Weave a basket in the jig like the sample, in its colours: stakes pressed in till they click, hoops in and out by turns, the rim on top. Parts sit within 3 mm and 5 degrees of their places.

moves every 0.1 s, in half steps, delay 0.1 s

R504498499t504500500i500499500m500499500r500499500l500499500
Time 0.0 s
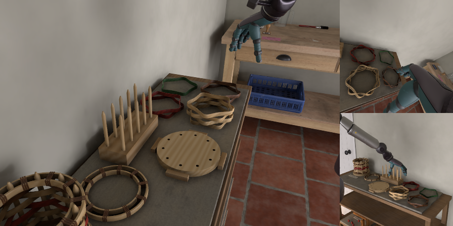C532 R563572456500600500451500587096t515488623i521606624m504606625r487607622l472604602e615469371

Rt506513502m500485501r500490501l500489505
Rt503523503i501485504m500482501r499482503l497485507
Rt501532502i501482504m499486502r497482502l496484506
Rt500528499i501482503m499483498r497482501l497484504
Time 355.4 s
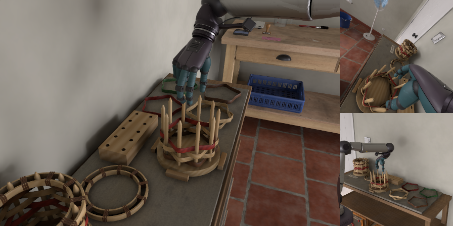C532 R520582406500600500441500419065t515504625i524582626m506586625r490540566l478539559e597520371

R489498554500548500500t500510500i500488500m500488500
R489500554500548500500t500509500i500494500m500488500
R489500554500548500500t500509500i500495500m500495500
R487502554500550502500t500511500m500496500
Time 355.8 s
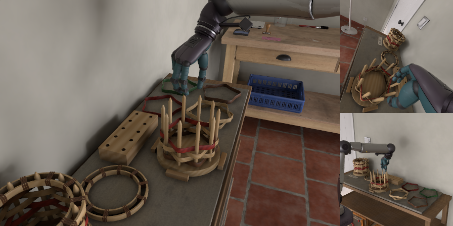C532 R518582415500600499421500439041t515514625i524569626m506571625r490540566l478539559e597520371

R487508554500550502500t500508500i500499500m500499500
R487516554500548500500t501510497i499494498m500493498r500500499l501500499
R487524556502548500500t500505500i500500499m500499500r500500499l501500500e481512492
R487534556502548500500t500511498i499495499m500496499r500500499l500500499e475516491
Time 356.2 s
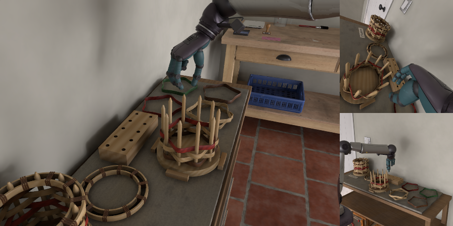C532 R516584425500600499406499465026t515525624i524565625m506566625r490540566l479539559e597520371

R487546556502548500500t501518495i499492498m500493497r500500497l500500497e471518492
R488554558500548502500t500498501i500502501m500502501r500500501l500500501e467520496
R488562558500548502500t499491502
R488564558500550500500m500506502r500500502l500500502
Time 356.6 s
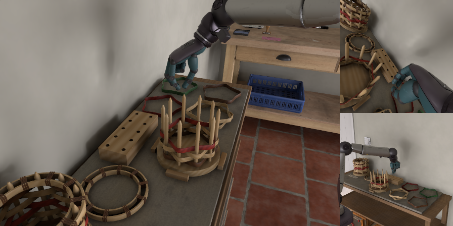C532 R513591434500600499400500493007t516539622i523559624m506561623r490540564l479539557e592523370

R487566556502548500500
R488566558502548500500t500499500
R488566558502548500500
R489562554500548502500
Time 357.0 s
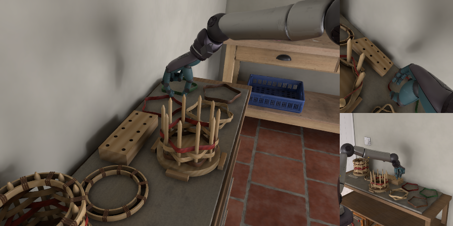C532 R511602444500600500402500522024t515527624i523566625m506566625r490540566l479539559e585528370

R490558544500544502500e452544490
R492558533500536502500
R495564525
R498556516
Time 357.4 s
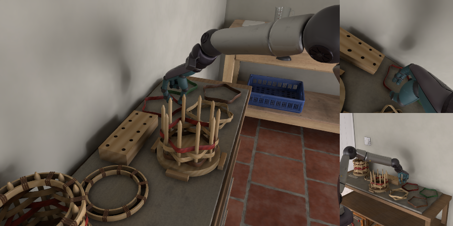C532 R508613452500600499412500547024t515527624i523566625m506567625r490540566l479539559e577535370

R501536510
hold
hold
hold
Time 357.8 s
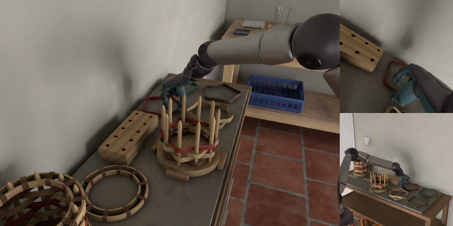C532 R508621455499600500413500550024t515527624i523566625m506567625r490540566l479539559e574538372

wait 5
R502496500
hold
hold
hold
R502508502500502498500t500505500i500495500m500495500
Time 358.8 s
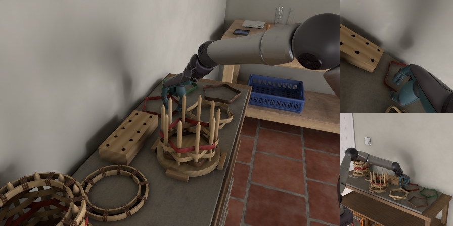C532 R508620455499600500413499550024t515527624i523566625m506567625r490540566l479539559e574538372

R502516502
R502524502t500505500i500494500m500495500
R502524502500502500500t500504500i500494500m500495500
R502520502t500504500i500494500m500495500
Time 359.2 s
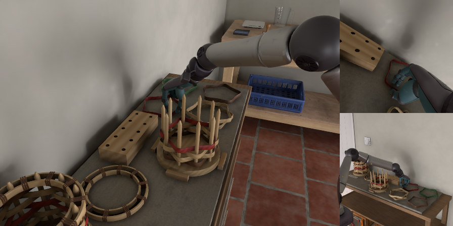C532 R508623455500600500414500551013t515533624i523560626m506561625r490540566l479539559e573539372

R502514500t500504500i500494500m500495500
Rt500504500i500494500m500495500
Rt500504500i500495500m500495500
Rt500504500m500495500
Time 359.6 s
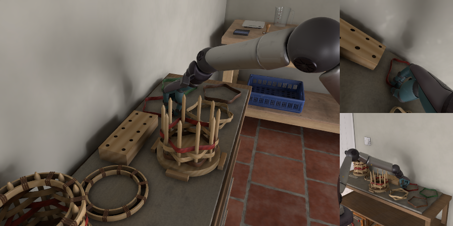C532 R508626455500600500414500551002t515537624i524553626m506555626r490540566l479539559e573540372

Rt501507498i499494498m500497498
Rt503522490i497488494m499491494r500500497l500500498
Rt505535481i495482491m499485490
Rt506538477i494480489m499483489r500500497l501500497
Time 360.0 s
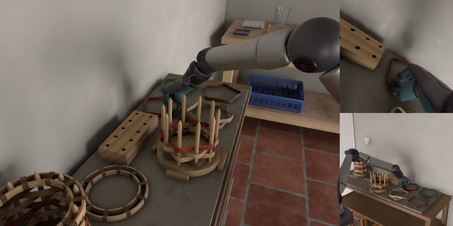C532 R508626455500600500414500551000t515539624i524551625m505552625r490540565l478539558e573540372

R502494502t506537478m499482489r500500497
R504470499r500500497l501501498
R504440497r500500497l501501498e510488485
R503404496r500500497l500500498e517480478
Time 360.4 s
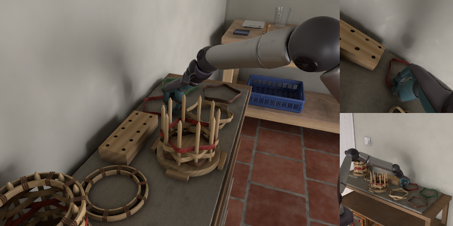C532 R508623455500600500414500551000t515540623i524551625m507552625r490540561l479540555e573539372

R503380494t506536479i494479489l500500498e523474477
R503366494r500501497l500500498e528472482
R505362491e528472484
R508366485l500501498e530472482
